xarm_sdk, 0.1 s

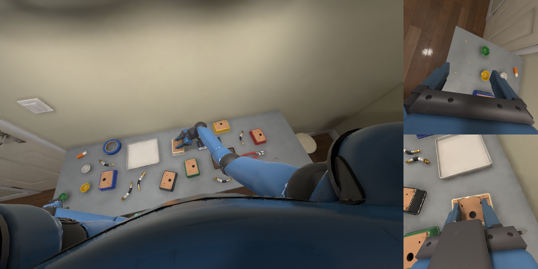R 540 67 61, 3 71 -70, 100 -4 0, 49. L 231 629 174, 20 54 -82, 95 9 29, 94. Base. Head -11 60. Camera 96 -13 910, 49 -10 -87, -19 -98 0
right.set_servo_cartesian([539.8, 66.8, 60.5, 179.8, -45.5, 87.6])
right.set_gripper_position(446)
left.set_servo_cartesian([230.6, 628.9, 174.2, 160.6, -29.8, 105.5])
left.set_gripper_position(850)
base.move(0.0, 0.0, 0.0)
head.move(-11.0, 60.0)

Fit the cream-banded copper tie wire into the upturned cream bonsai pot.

right.set_servo_cartesian([538.7, 67.0, 57.4, 180.0, -45.5, 87.1])
right.set_gripper_position(444)
left.set_servo_cartesian([230.4, 628.8, 174.3, 160.6, -29.8, 105.5])
base.move(0.1, 0.0, 0.0)
head.move(-11.0, 59.9)
